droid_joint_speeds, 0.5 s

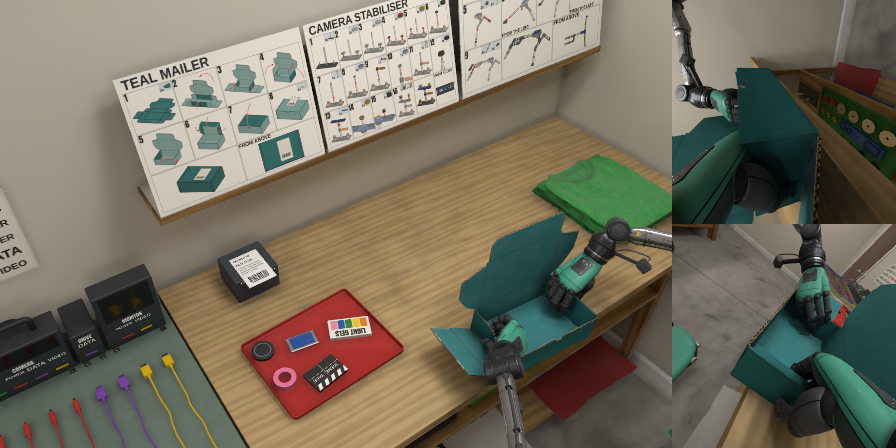R joints 50 37 -56 80 -91 67 121, 497 -113 867, -1 1 -100, 8 100 1, 6, tips 16 45 120, 21 66 125, 4 66 125, -13 66 121, -27 65 109. L joints 26 46 -45 100 74 -28 -95, 526 115 868, 78 -10 -62, 13 99 0, 0, tips 15 -36 125, 21 -50 125, 4 -50 125, -13 -48 122, -28 -60 109. Torso joints 320. Base. Camera -29 888 2019, 63 -40 -66, -55 -83 -2

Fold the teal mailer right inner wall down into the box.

[-0.02, -0.01, -0.01, -0.03, 0.00, -0.02, -0.03, 0.95, -0.005, -0.036, 0.015, 0.001, 0.019, 0.007, -0.001, 0.011, 0.004, 0.000, 0.003, 0.001, -0.001, 0.003, 0.001, 0.00, 0.00, 0.00, 0.02, -0.02, -0.01, 0.03, 0.96, -0.002, 0.023, 0.005, -0.001, -0.008, 0.004, 0.000, -0.007, 0.000, -0.002, -0.007, 0.002, -0.001, -0.006, 0.000, 0.000, 0.000, 0.000, 0.000]
